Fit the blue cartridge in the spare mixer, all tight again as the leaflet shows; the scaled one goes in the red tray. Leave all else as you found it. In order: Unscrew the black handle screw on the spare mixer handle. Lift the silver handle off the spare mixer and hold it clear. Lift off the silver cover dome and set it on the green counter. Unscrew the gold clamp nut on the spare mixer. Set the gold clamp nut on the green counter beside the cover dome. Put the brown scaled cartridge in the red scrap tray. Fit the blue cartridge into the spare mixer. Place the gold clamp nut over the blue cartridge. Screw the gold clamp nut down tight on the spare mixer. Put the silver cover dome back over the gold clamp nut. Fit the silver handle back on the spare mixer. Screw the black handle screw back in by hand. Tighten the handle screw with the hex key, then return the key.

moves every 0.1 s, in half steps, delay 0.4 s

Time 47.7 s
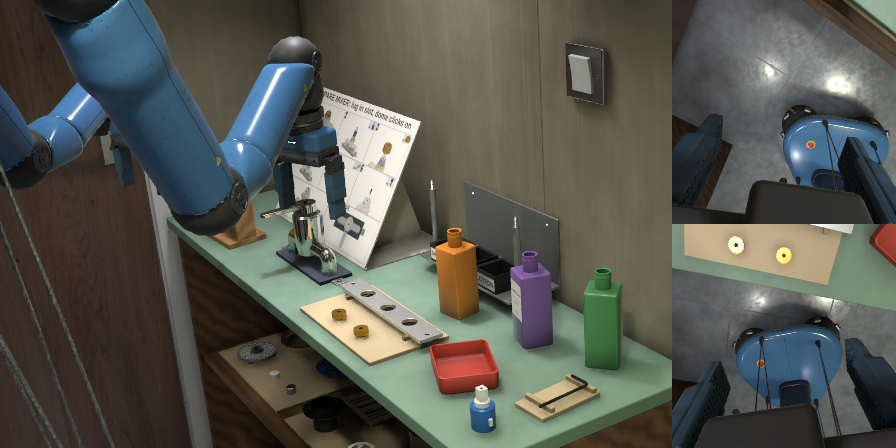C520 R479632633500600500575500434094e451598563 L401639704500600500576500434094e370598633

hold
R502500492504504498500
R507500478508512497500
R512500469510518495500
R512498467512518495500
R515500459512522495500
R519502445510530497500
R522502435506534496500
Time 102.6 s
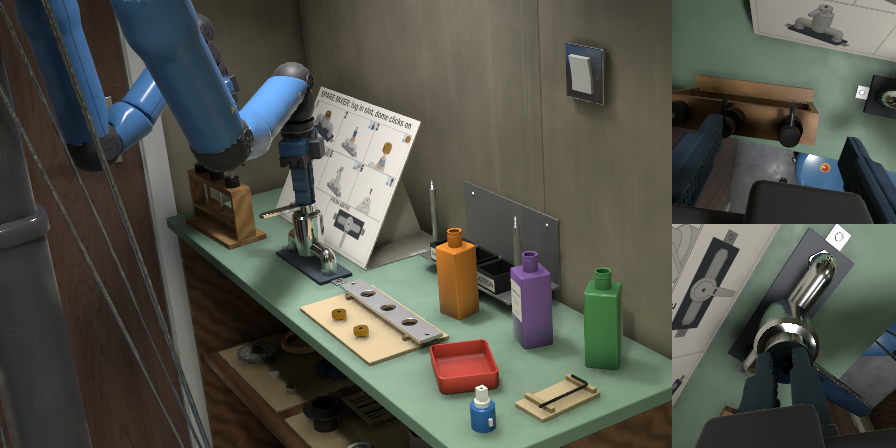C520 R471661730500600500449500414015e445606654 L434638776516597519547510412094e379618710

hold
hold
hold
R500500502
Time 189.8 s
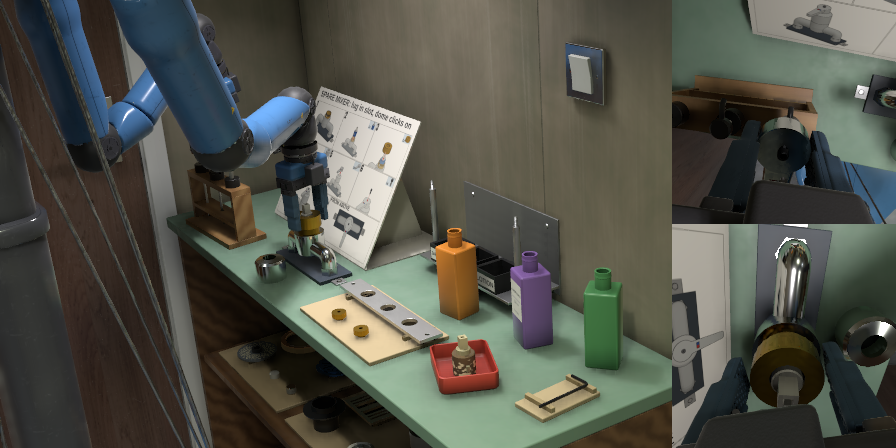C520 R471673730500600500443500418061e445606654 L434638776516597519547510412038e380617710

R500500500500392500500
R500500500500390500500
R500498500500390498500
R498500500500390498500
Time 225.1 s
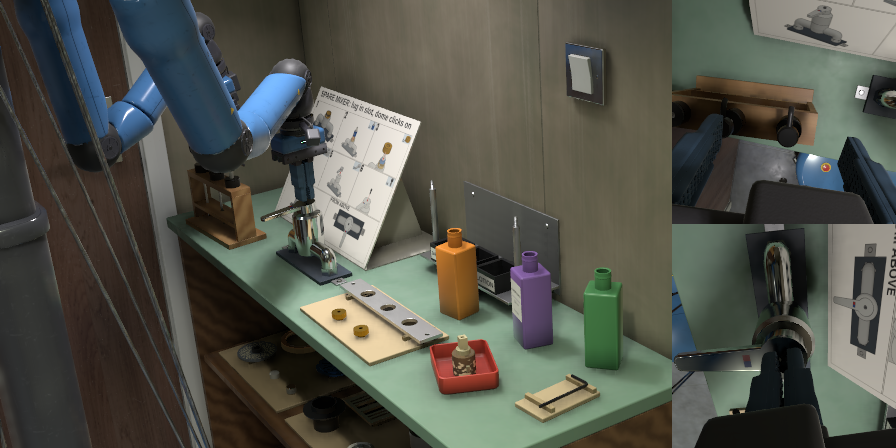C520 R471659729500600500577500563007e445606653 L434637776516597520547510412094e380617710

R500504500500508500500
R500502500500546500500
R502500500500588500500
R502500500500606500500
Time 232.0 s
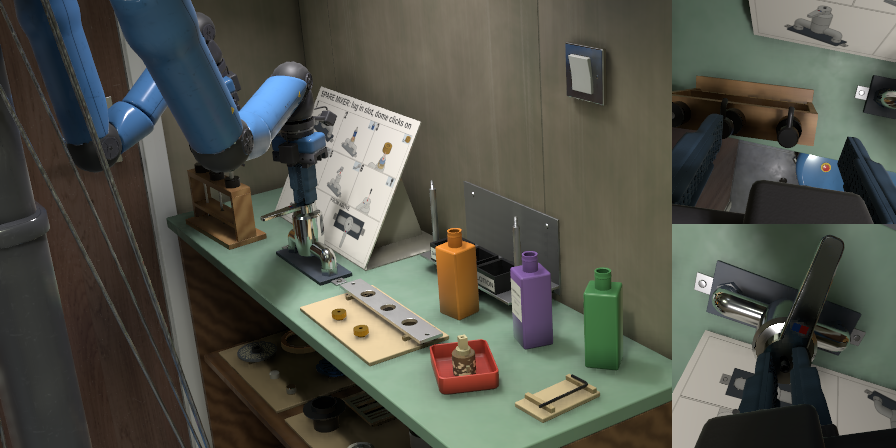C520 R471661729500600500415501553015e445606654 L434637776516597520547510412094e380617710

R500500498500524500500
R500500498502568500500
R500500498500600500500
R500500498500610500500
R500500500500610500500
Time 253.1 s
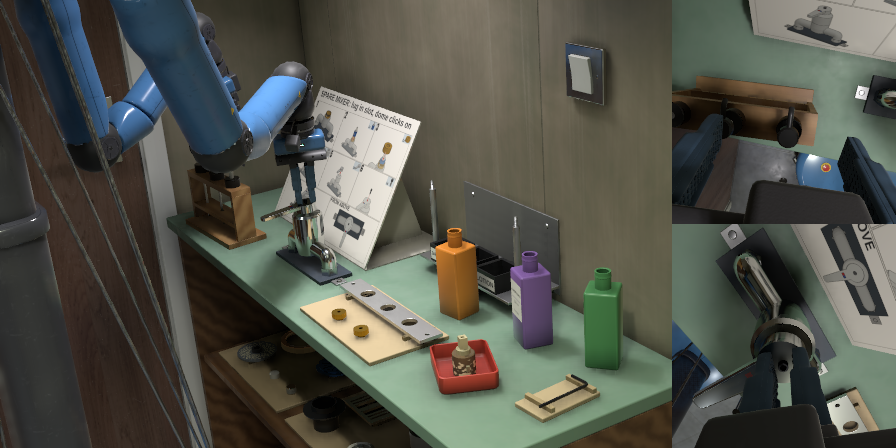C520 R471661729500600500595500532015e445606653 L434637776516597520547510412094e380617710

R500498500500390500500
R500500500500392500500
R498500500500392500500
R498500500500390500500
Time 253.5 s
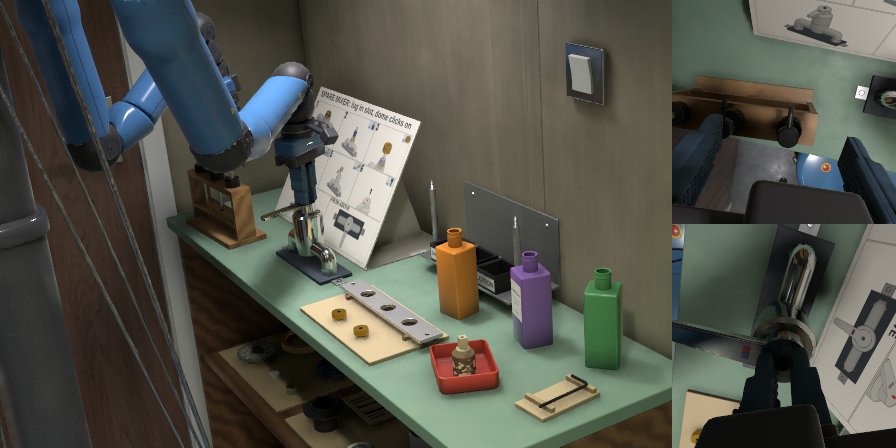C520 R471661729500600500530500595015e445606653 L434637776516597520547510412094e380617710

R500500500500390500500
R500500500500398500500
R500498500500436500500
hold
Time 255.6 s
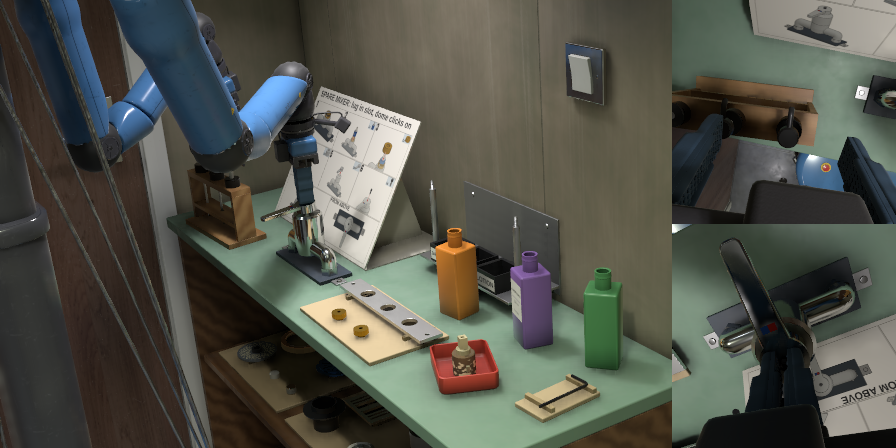C520 R471661729500600500495500600007e445606653 L434637776516597520547510412094e380617710

R500500500500610500500
R500500500500610500500
R500500502500610500500
R500500502500610500500
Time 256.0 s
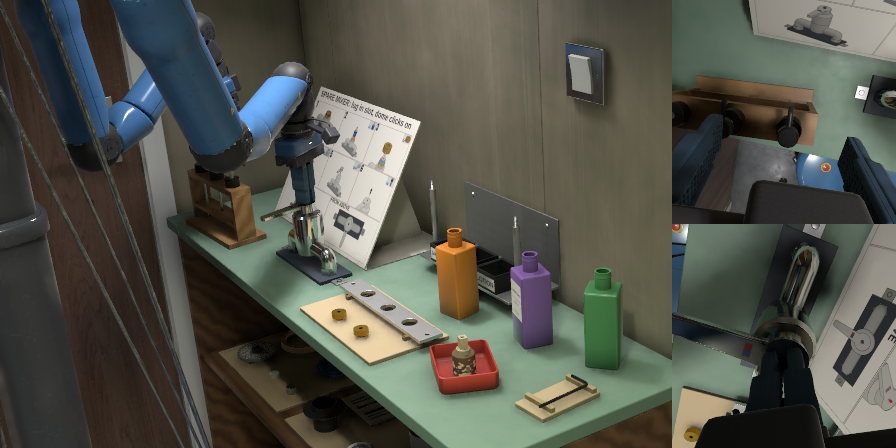C520 R471661729500600500577500564007e445606653 L434637776516597520547510412094e380617710

R502500502500610500500
R502500502500610500500
R502500502500610500500
R502498502500610500500
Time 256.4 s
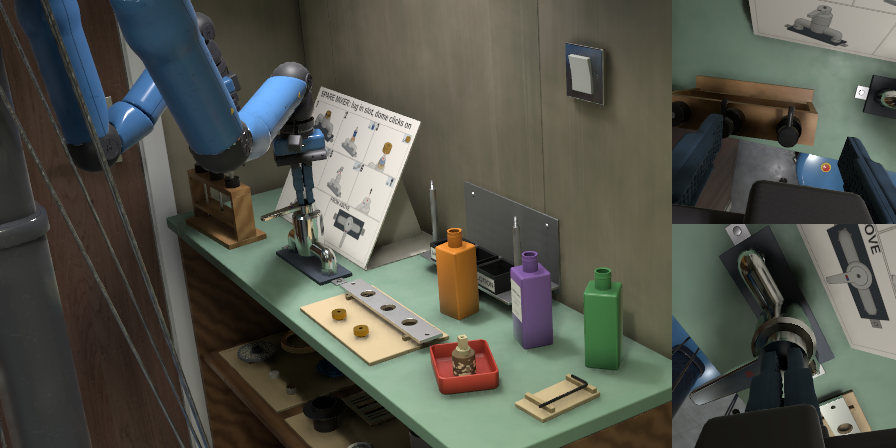C520 R471661729500600500600500496007e445606653 L434637776516597520547510412094e380617710

R502498502500610498500
R502498502500610498500
R504498500502610498500
R504498500502610500500
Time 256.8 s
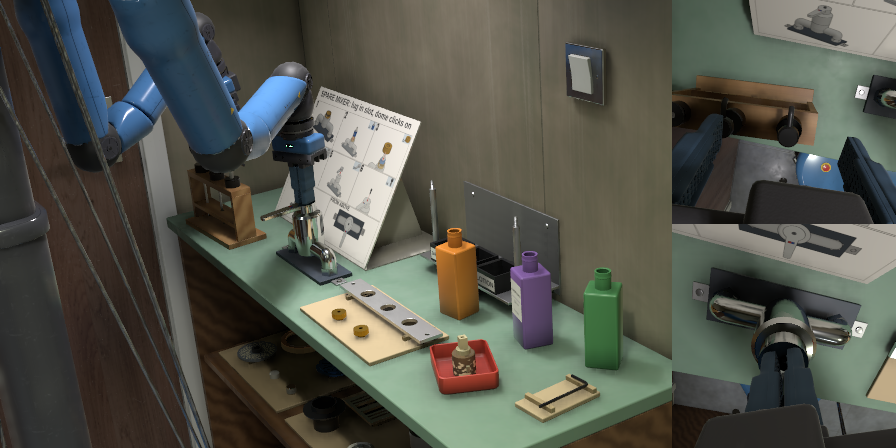C520 R471661729500600500564500423007e445606654 L434637776516597520547510412094e380617710

R504498500500610500500
R504498500500610498500
R504498500500610498500
R502498500500610498500
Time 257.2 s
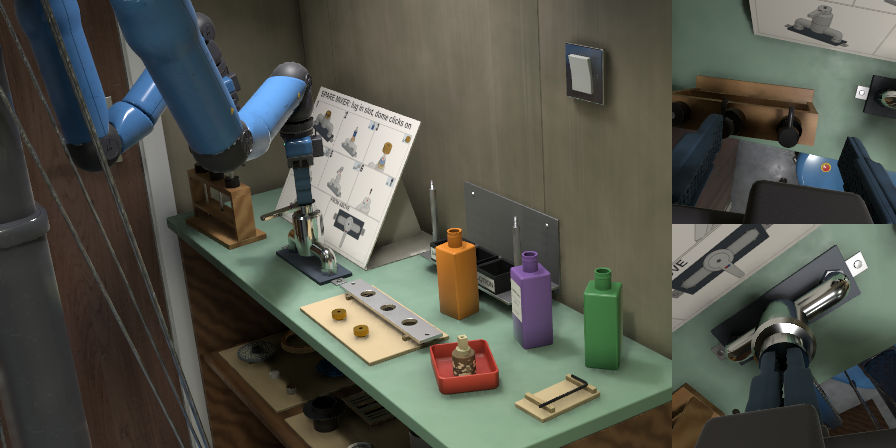C520 R470661729500600500487500401007e445606653 L434637776516597520547510412094e380617710

R502498498500610498500
R502498498500610500500
R502498498500602500500
R502498498500562500500
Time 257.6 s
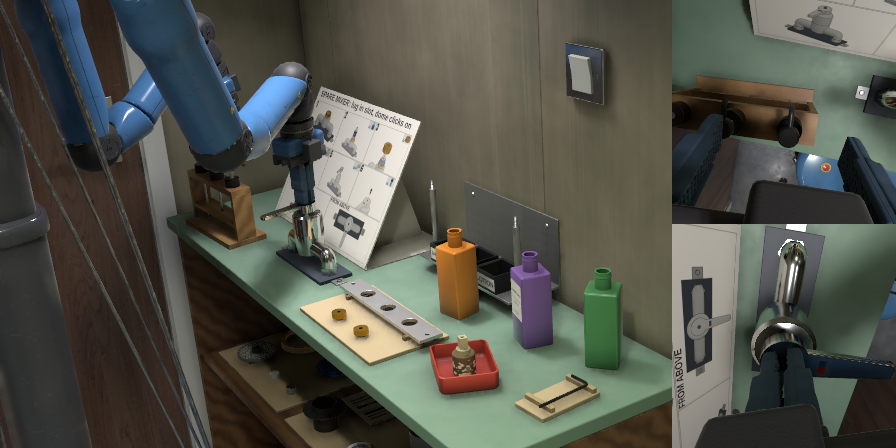C520 R471661729500600500412500452007e445606654 L434637776516597520547510412094e380617710

R502498498500522498500
hold
hold
R502498498500500500510
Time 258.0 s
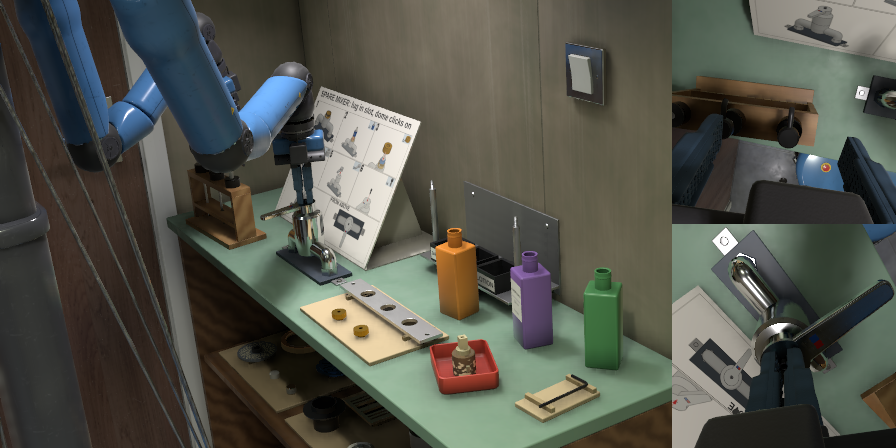C520 R471661729500600500400500509007e445606653 L434637776516597520547510412094e380617710

R502498498500498500508
hold
hold
R500500500500492500500
R498500500500454500500
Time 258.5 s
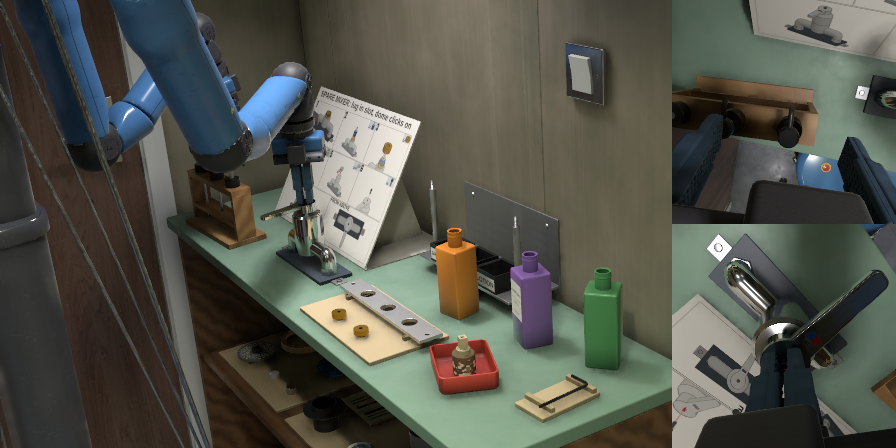C520 R471661729500600500401500510014e445606653 L434637776516597520547510412094e380617710

R498500500500414500500
R500500500500396500500
R500500500500392500500
R500498500500392500500
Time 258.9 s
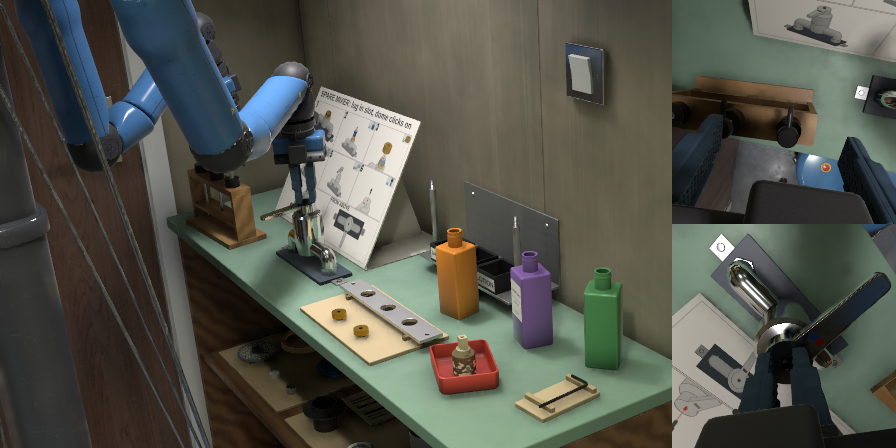C520 R471661729500600500400500503015e445606653 L434637776516597520547510412094e380617710

R500498500500392500500
R500500500500392500500
R500500498500392500500
R500500498500390500500
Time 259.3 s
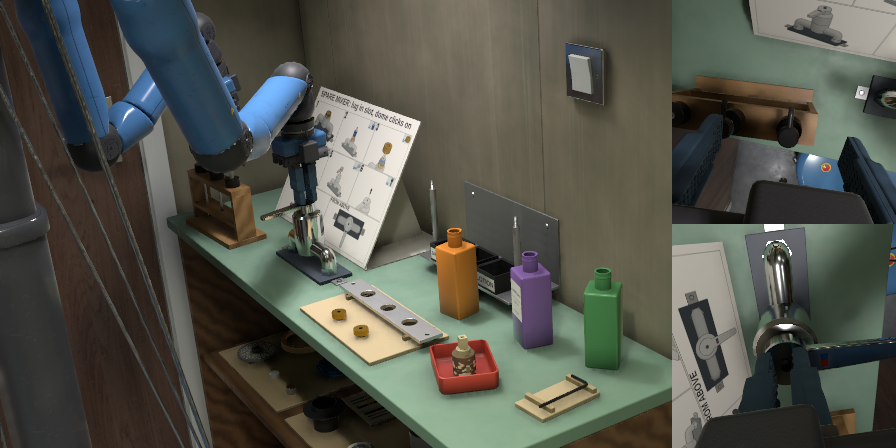C520 R471661729500600500434500425015e445606653 L434637776516597520547510412094e380617710

R500500500500390500500
R500500500498392500500
R500498500500392500500
R498498500500392500500
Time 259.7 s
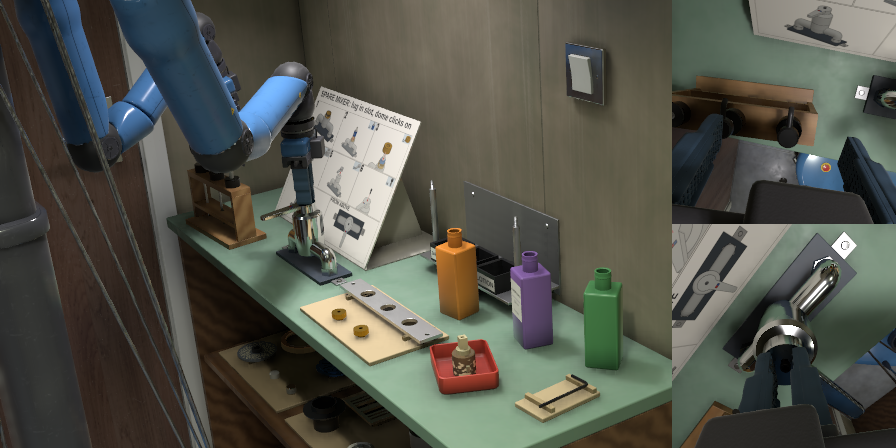C520 R471661729500600500511500401015e445606653 L434637776516597520547510412094e380617710

R500500500500392500500
R500500500500392500500
R500500500500392500500
R500498500500392500500
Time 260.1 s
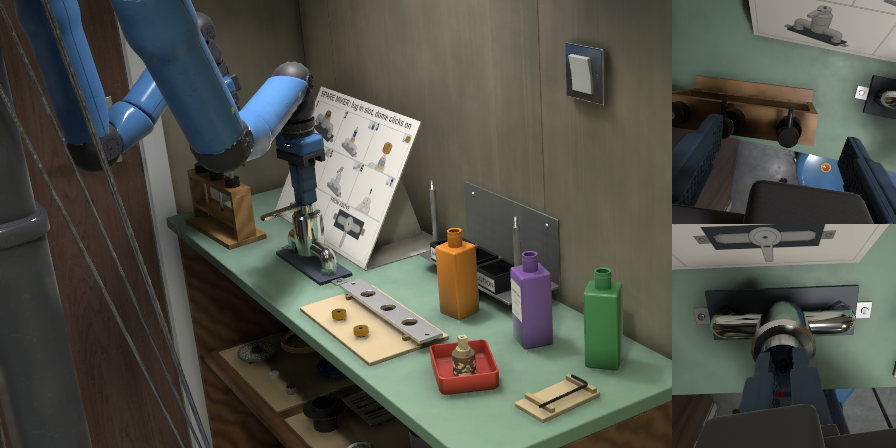C520 R471661729500600500574500433015e445606653 L434637776516597520547510412094e380617710

R500498500500392500500
R500500500500392500500
R500500500500392500500
R500500500500392500500
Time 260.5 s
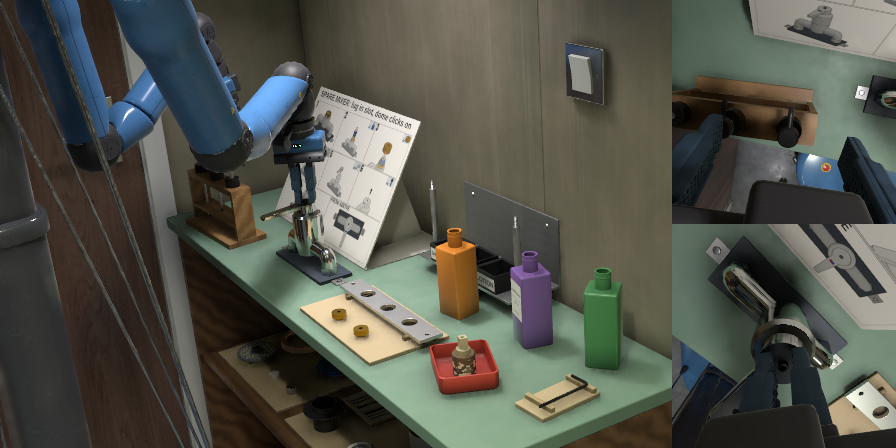C520 R471661729500600500600500508015e445606654 L434637776516597520547510412094e380617710

R498500500500392500500
R498498500500392500500
R500498498500392500500
R500500498500390500500
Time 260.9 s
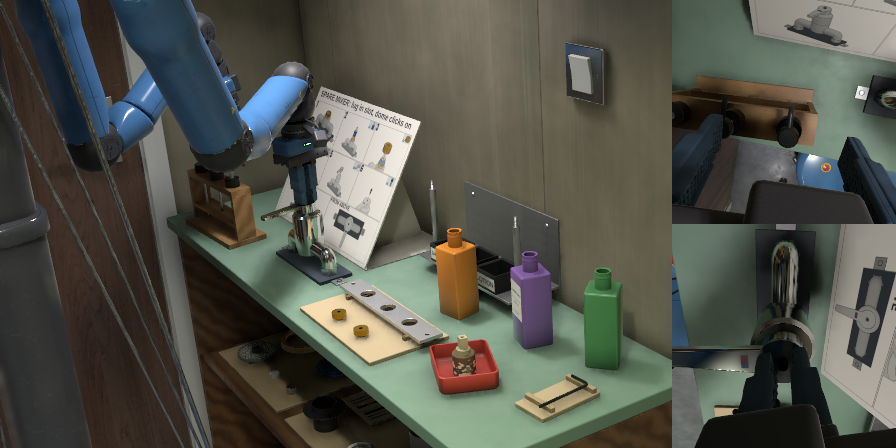C520 R471661729500600500562500579015e445606654 L434637776516597520547510412094e380617710

R500500500500398500500
R500500500500438500500
R500500500502478500500
hold
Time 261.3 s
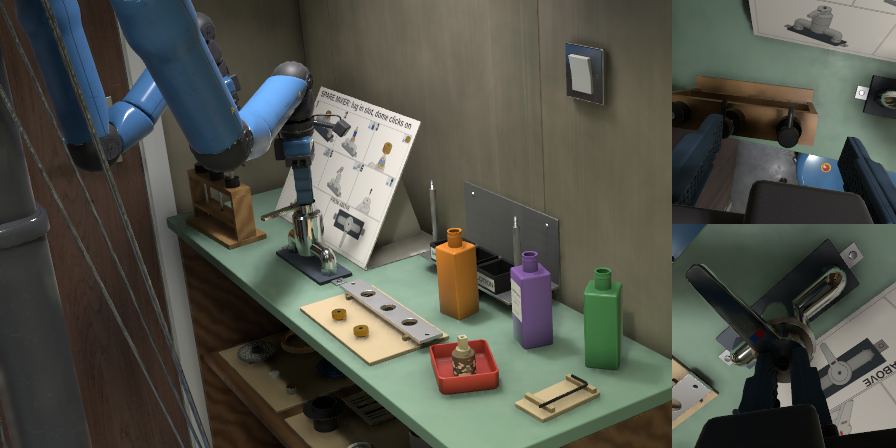C520 R471661729500600500474500597015e445606654 L434637776516597520547510412094e380617710

R500498500500500500485
hold
hold
hold
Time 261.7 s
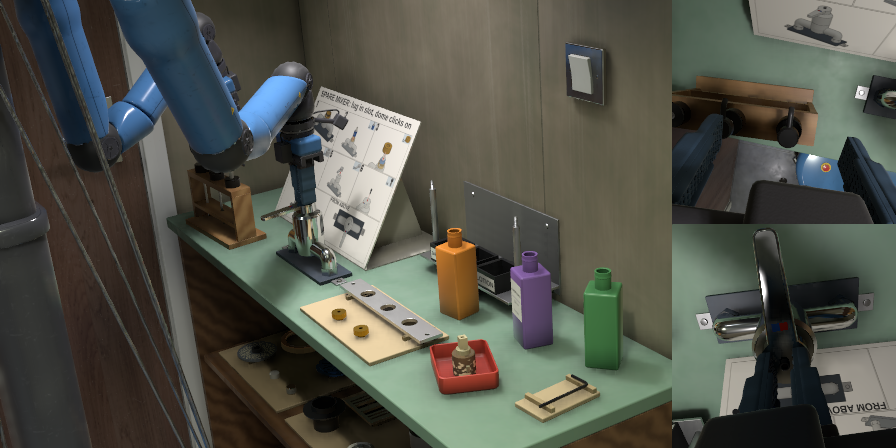C520 R471661729500600500448500585015e445606653 L434637776516597520547510412094e380617710

hold
hold
R500500498500508500500
R500500498500546500500
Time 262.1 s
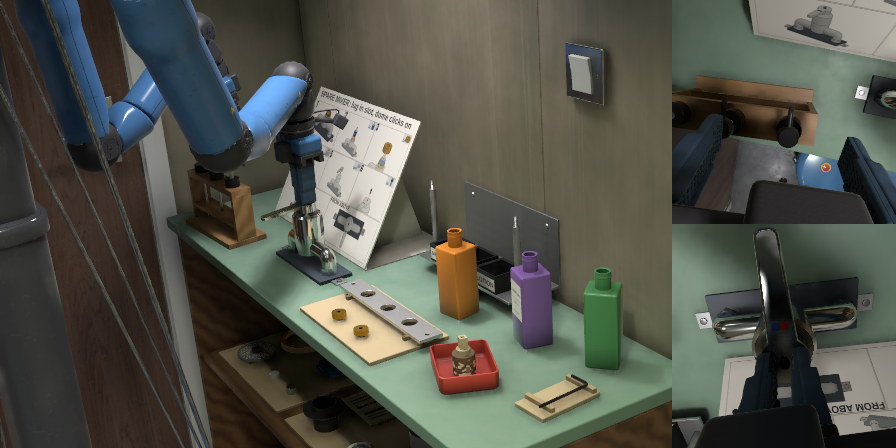C520 R471661729500600500448500585010e445606653 L434637776516597520547510412094e380617710

R500500498500588500500
R500500500500606500500
R500500500500608500500
R500500500500608500500
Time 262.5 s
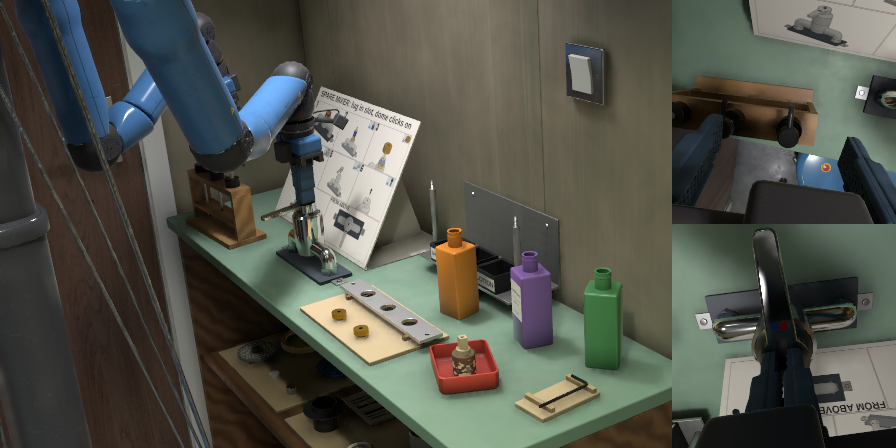C520 R471661729500600500461500592007e445606653 L434637776516597520547510412094e380617710

R500500500500608500500
R500500500500608500500
R500500500500608500500
R500500502500608500500
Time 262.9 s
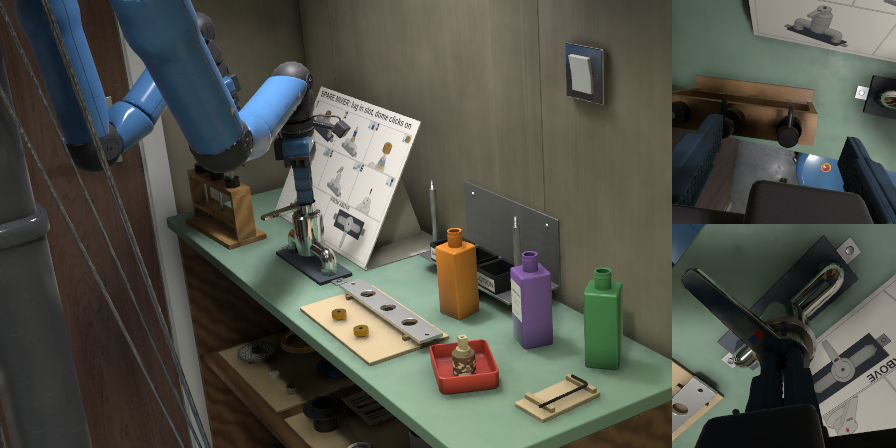C520 R471661729500600500540500592007e445606653 L434637776516597520547510412094e380617710

R500500502500608500500
R500500502500608500500
R502500502500608500500
R502500502500608498500
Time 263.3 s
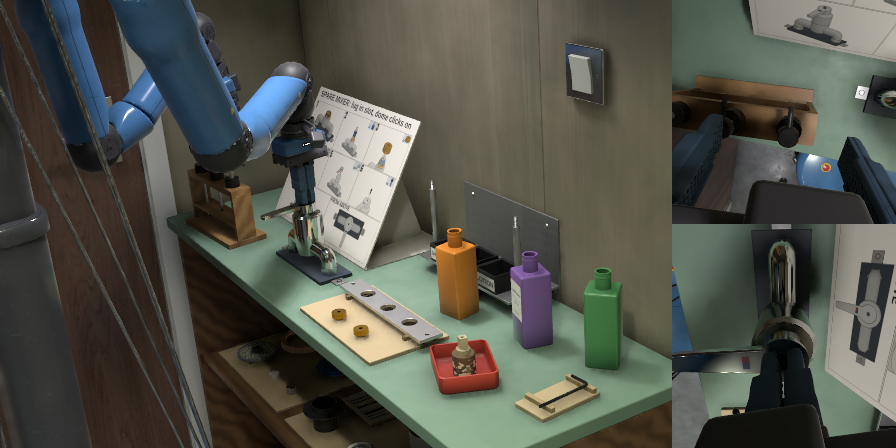C520 R471661729500600500591500542007e445606653 L434637776516597520547510412094e380617710

R502500502500610498500
R502500502502610498500
R502500502502608500500
R502500500502608500500
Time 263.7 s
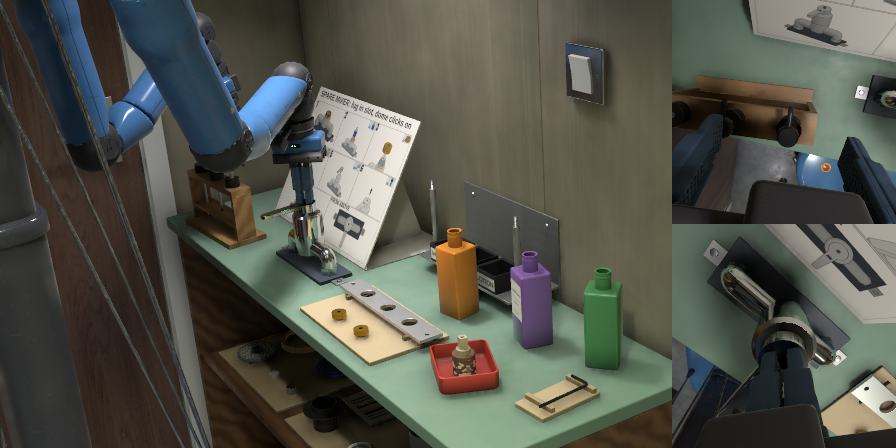C520 R471661729500600499588500453007e445606654 L434637776516597520547510412094e380617710

R504500500500608500500
R504500500500608498500
R504500500500610498500
R504500500500608498500
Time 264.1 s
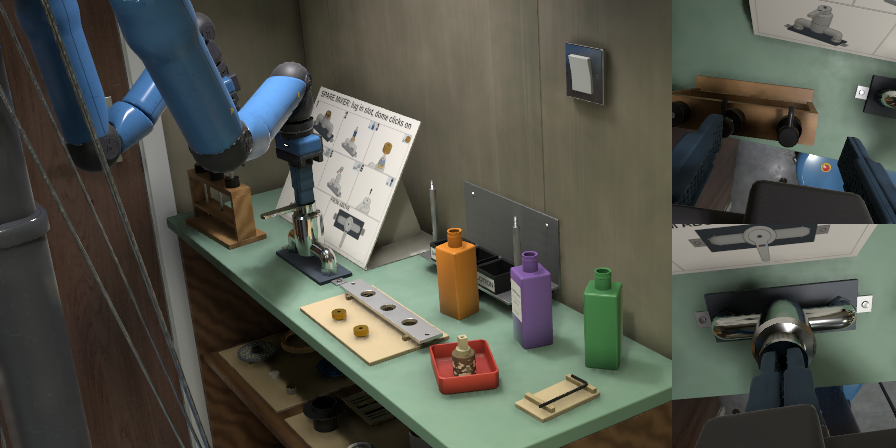C520 R471661729500600500535500406007e445606653 L434637776516597520547510412094e380617710

R504500500500608500500
R502498500500608500500
R502498498500610498500
R502498498500610498500
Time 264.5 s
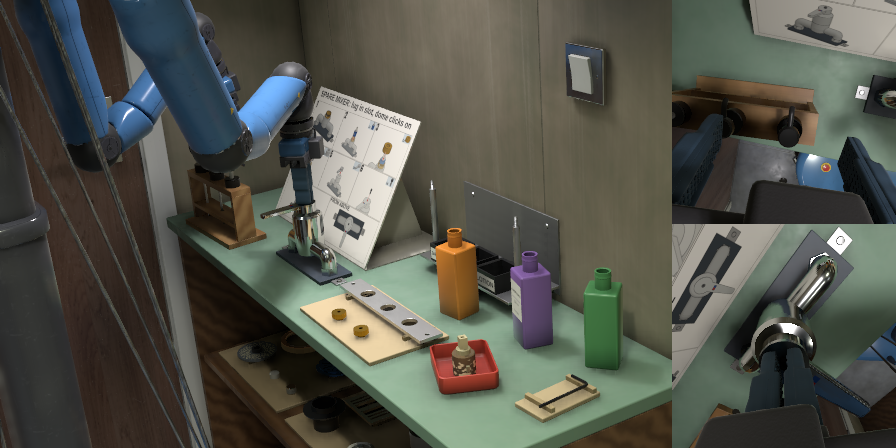C520 R471661729500600500455500410007e445606654 L434637776516597520547510412094e380617710

R502498498500602498500
R502498500500562500500
R502498500500522500500
hold
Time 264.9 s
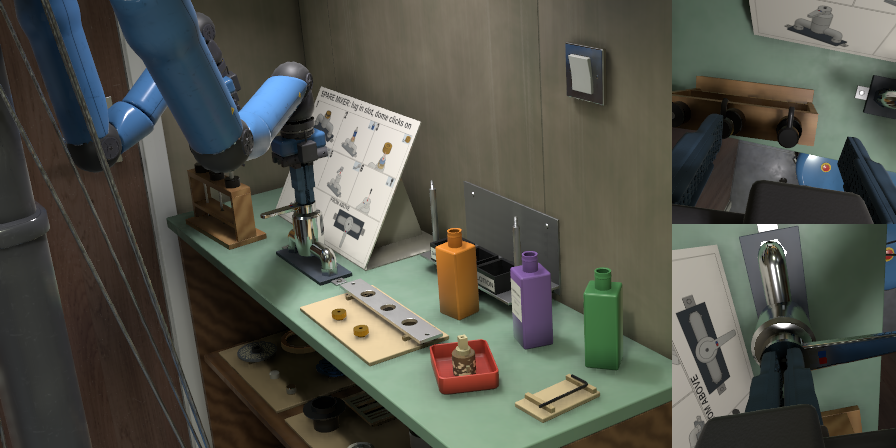C520 R471661729500600500404500472007e445606653 L434637776516597520547510412094e380617710

hold
R502500500500498500510
R502500500500498500509
hold
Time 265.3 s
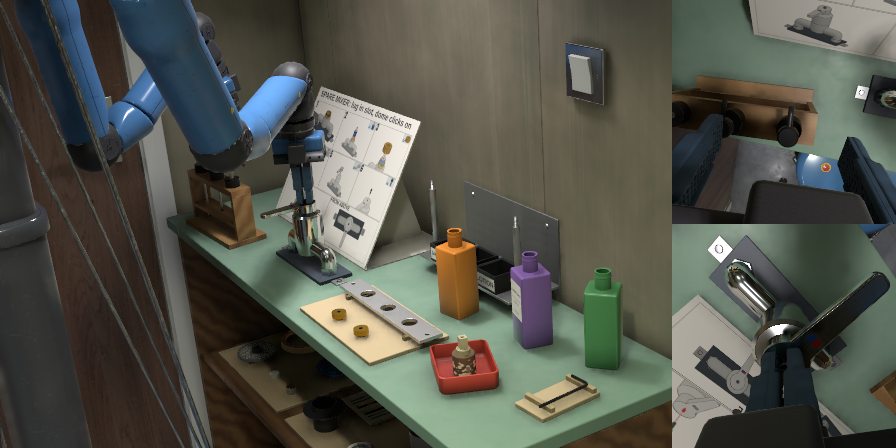C520 R471661729500600500401500510007e445606653 L434637776516597520547510412094e380617710

hold
hold
hold
hold
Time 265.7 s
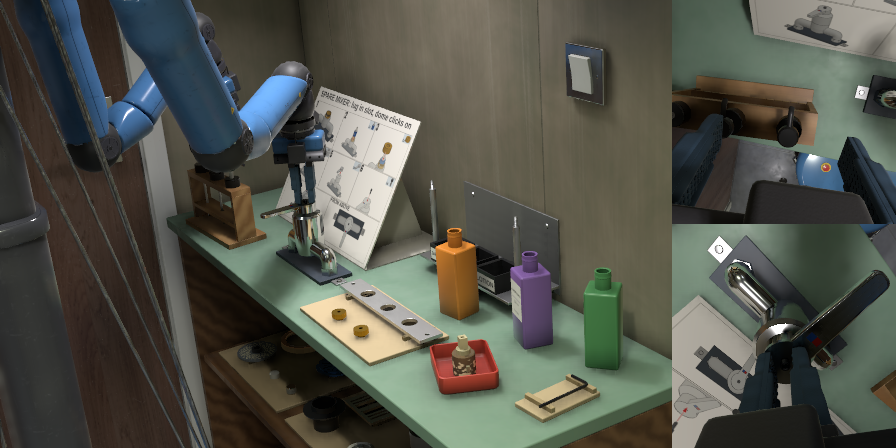C520 R471661729500600500401500510016e445606654 L434637776516597520547510412094e380617710

hold
hold
R500476500500500500507
R500452500500500500514
R500444500
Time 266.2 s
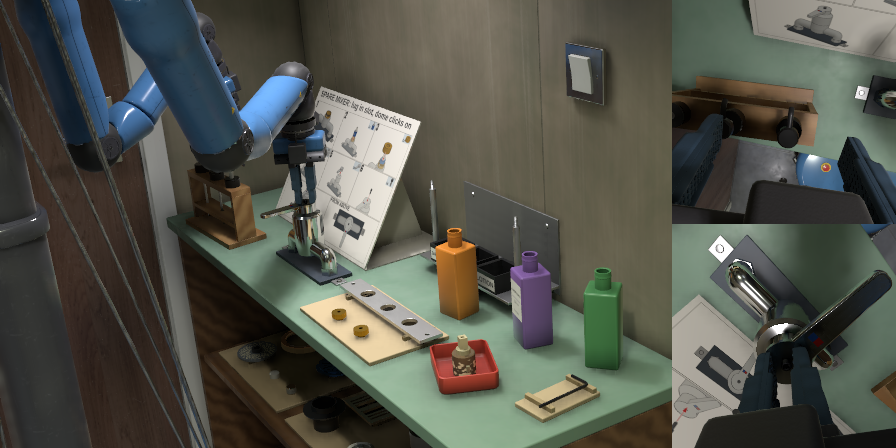C520 R471661729500600500400500510016e445606654 L434637776516597520547510412094e380617710

R498448500
R498468500
R500490500500500500500
hold
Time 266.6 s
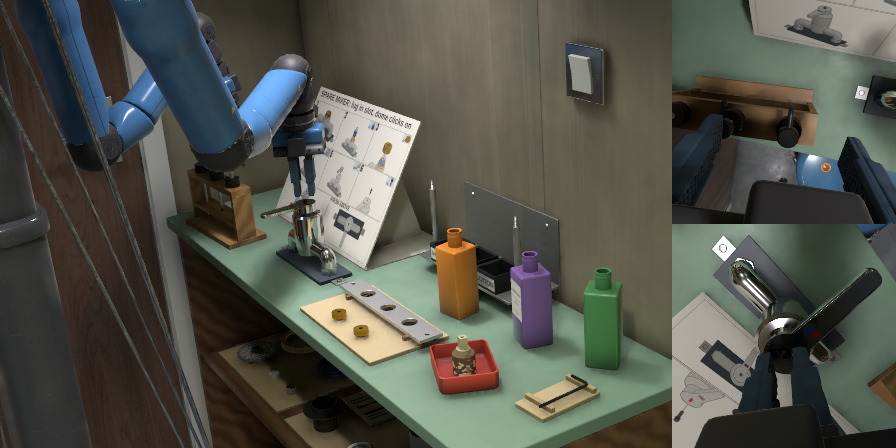C520 R471654729500600500400500510018e445606654 L434637776516597520547510412094e380617710

hold
hold
hold
B500497500
B500488500
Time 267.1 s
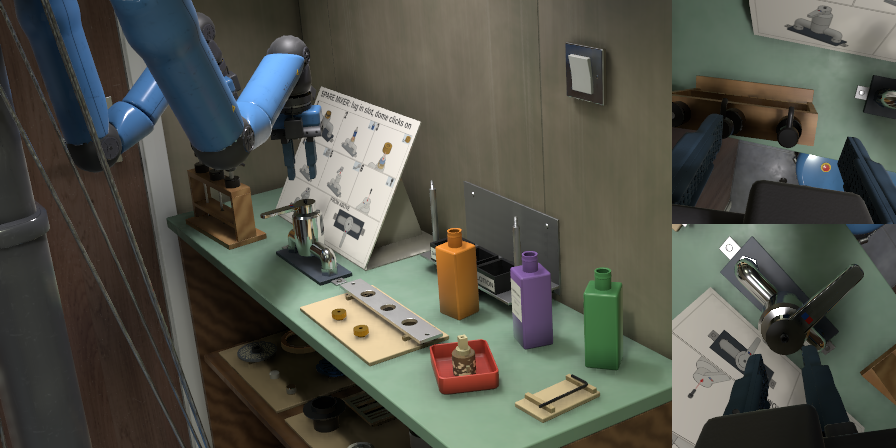C520 R471649729500600500400500510030e445605655 L434637776516597520547510412094e380617710

B501475500
B501463501
B501453501
B502446501
B502443501
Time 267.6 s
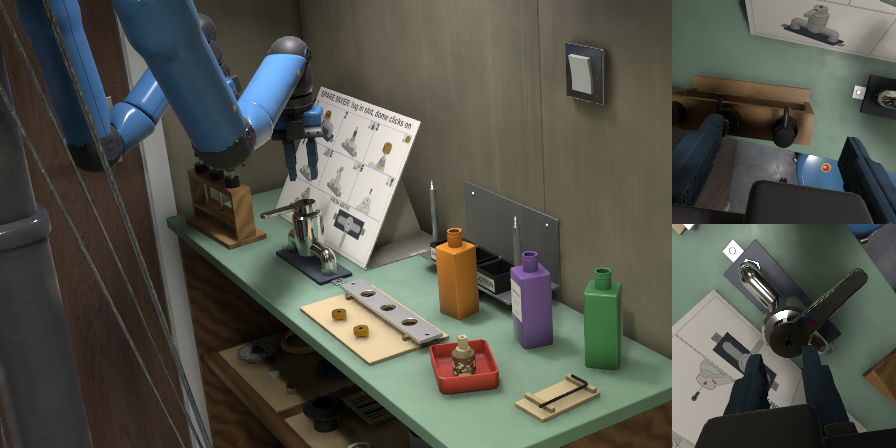C520 R474649724500600499400501510030e448605650 L437638771516597519547509412094e383617706

B502443501
B501446501
B501453501
B501462501
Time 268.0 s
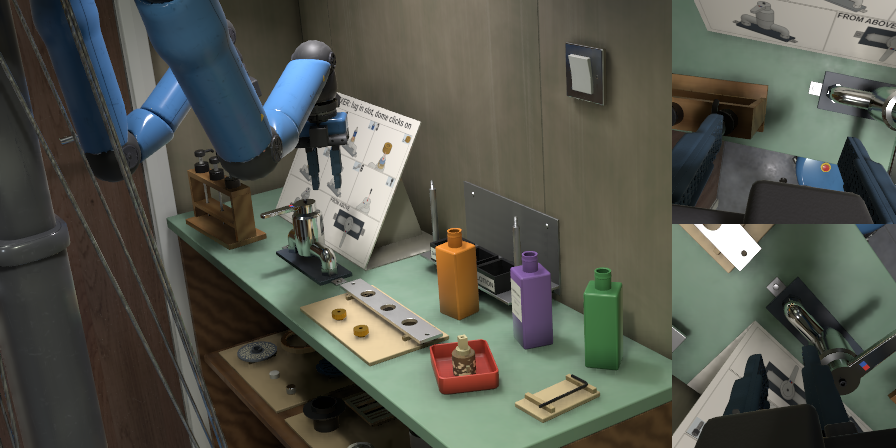C520 R487649706500600500400500509030e461605632 L450637752515597520547510412094e395617687

B501472501
B501485500
hold
hold
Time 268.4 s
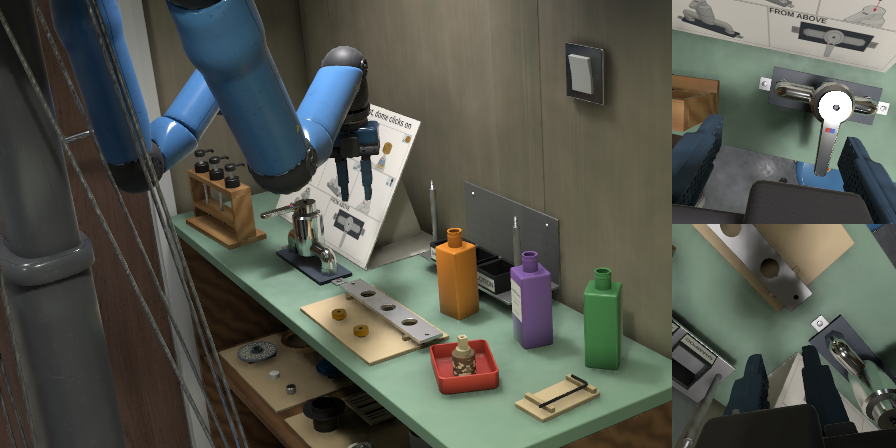C520 R499649687500600500400500509030e473605615 L462637734515597520547511413094e407617670

hold
hold
hold
hold
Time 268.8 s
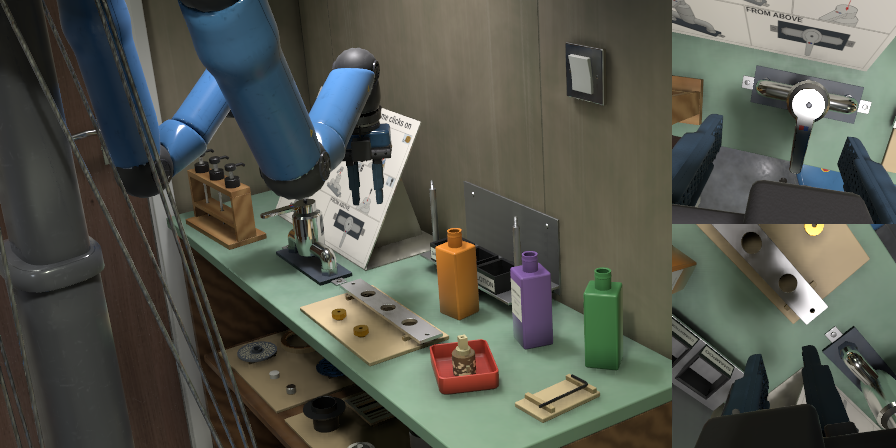C520 R500649686500600500400500509030e475605611 L463637733515597520547510413094e409617666

hold
hold
hold
R510502469500484500507 L501500508502516502492
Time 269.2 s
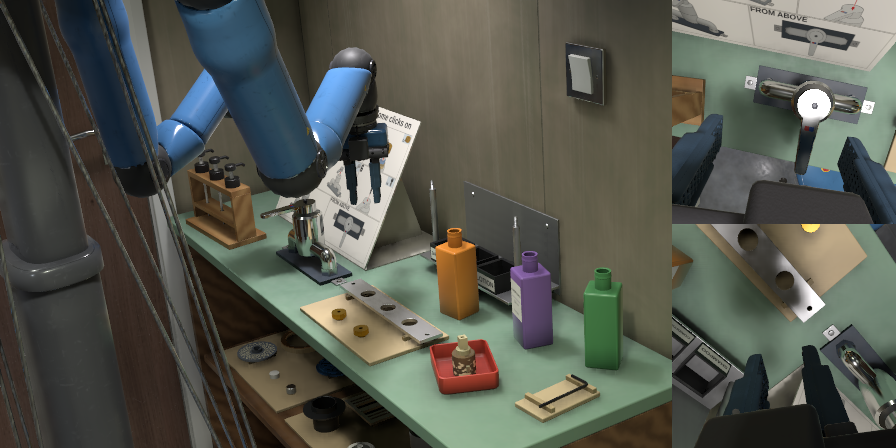C520 R500649686500600500400500509030e475605612 L463637732515597520547510413094e409617667

R522504431500470500512 L505496512504532506483
R527508418502464500500 L507494512505536508500
R527508418502464498518 L507496510505536508476
R525506419502464498500 L505496512506536506500
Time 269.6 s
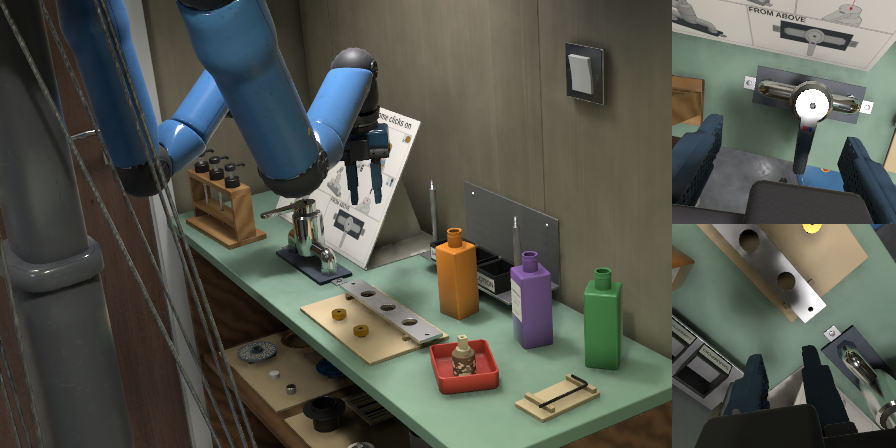C520 R502649681500600500400500501030e475607609 L463637734516597519540512409094e409617667

R525506423502464498506 L505496516506536506492
R525508425502464496500 L503498516506536506500
R525508423500464496506 L505498516506536506492
R525506421500464496500 L505496514505536508500
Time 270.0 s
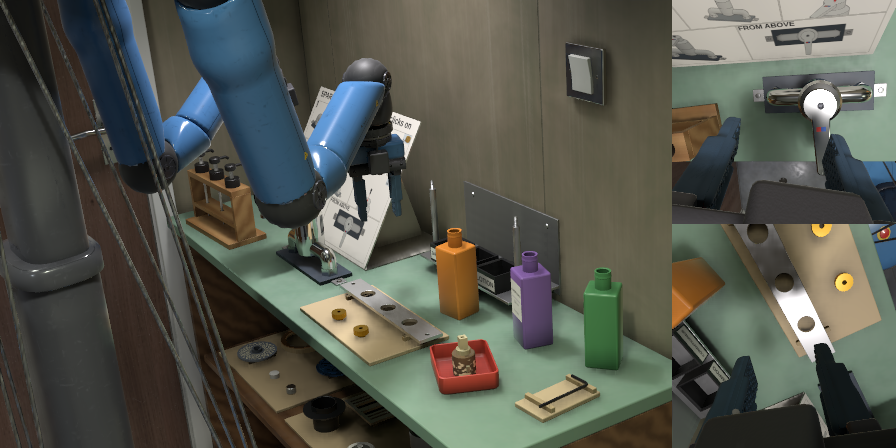C520 R507650663501600502404501474054e473613595 L465636737516597519512517402061e412617670

R527506420498464498505 L505496512505536508491
R531506422498464498500 L505496512504536506500
R533506426498464498503 L507496516504536506492
R536506430496464498500 L505498516505536508500
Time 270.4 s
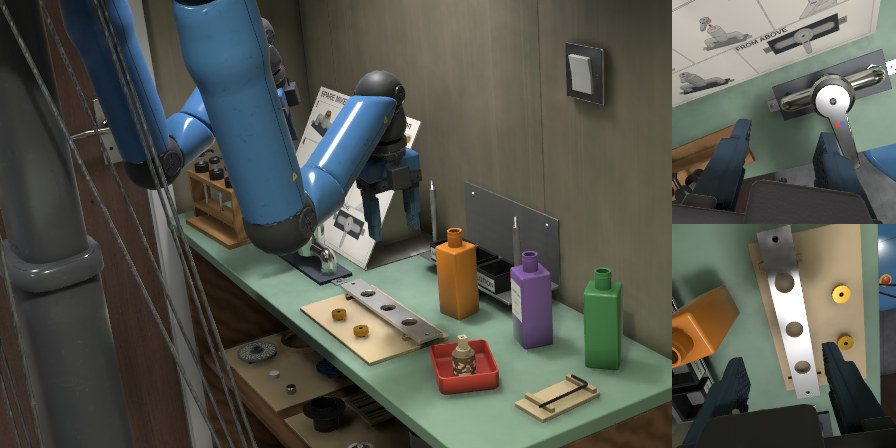C520 R512652648502600504413504451060e469617581 L466636740516597519487521403052e414616673

R540506432496464498500 L505498514505536508491
R544506433496464500500 L505496514506536506500
R548508433496464500500 L505496514506536506491
R552506437496462500500 L505496514506536506500
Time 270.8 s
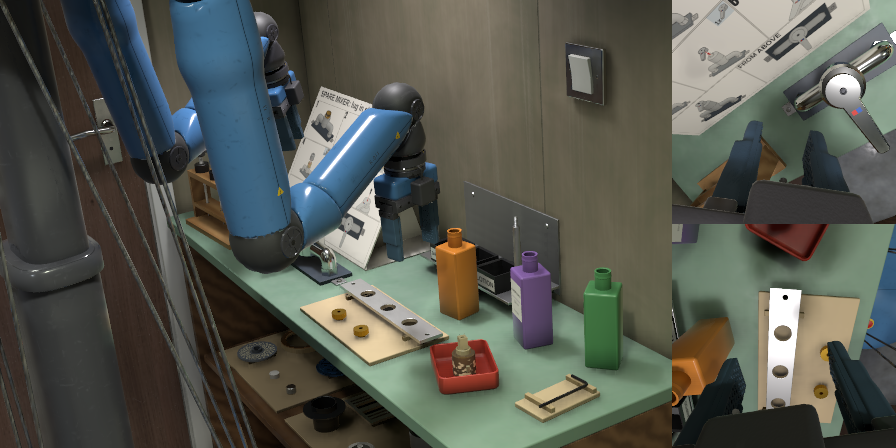C520 R520653630503600503432504427068e466618573 L468636743515597518457523413028e416615676

R556506439496462500503 L505496514506536506492
R558506442496464500500 L505498516505536508500
R560506444496464502500 L505498516505536508492
R560504444496464502500 L505496514506536506500
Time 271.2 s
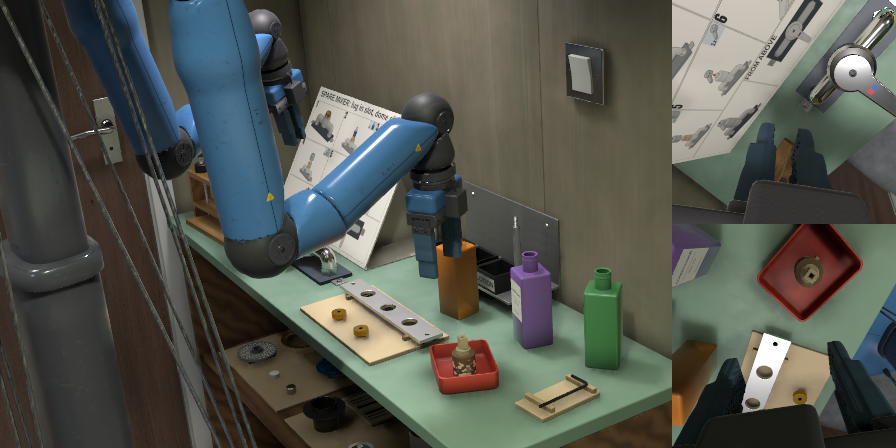C520 R529655617502600502452503412068e465618571 L469635746515597517436523427017e418614679

R560504442498464500500 L505496512504534506500
R560506442498464500500 L503498508502520504500
R560506442498464500500
R562504444500464498500
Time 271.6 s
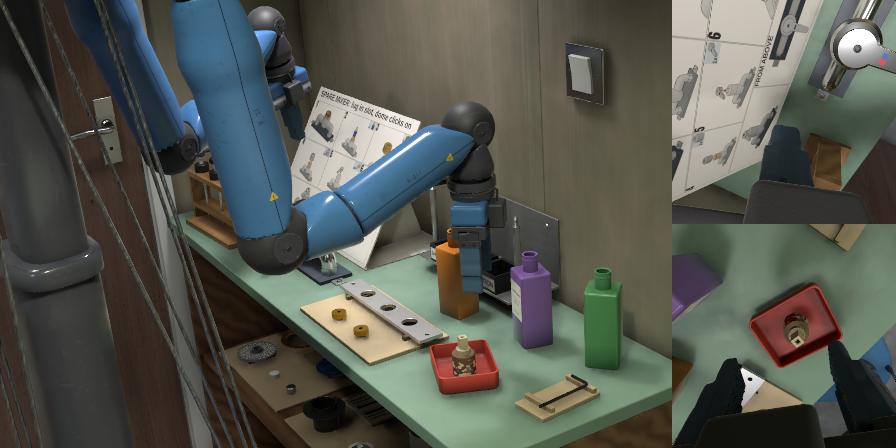C520 R543656602500600500481500402071e471617572 L470634750515597517415521451000e419613682

R560506446500464498500
R553514449498464500500
R545524457498464500500
R534540468500464498500
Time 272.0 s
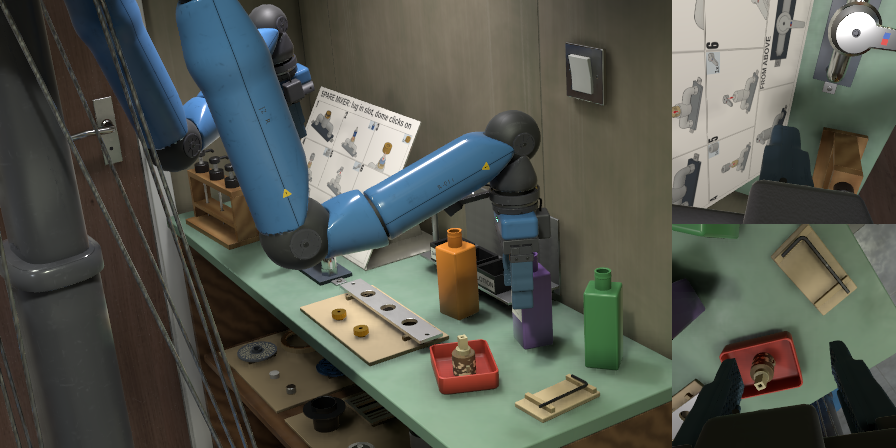C520 R555657591500600500505500400071e479616572 L470634751514598517412520456000e420613683

R521554479500464498500
R509566491500464500500
R502572498500466500500
R500546500500478498500
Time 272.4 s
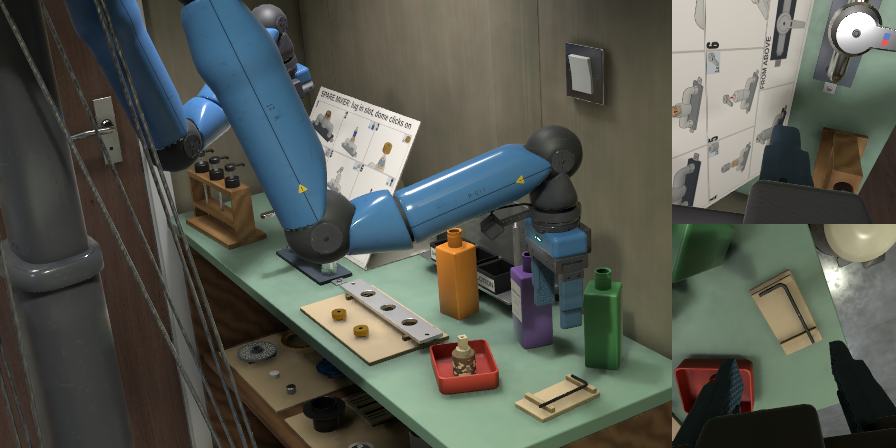C520 R564663581500600500532500405071e486614571 L471634751514598517413521456000e420613683

R498514500
R498500500
hold
R500502500502500502485
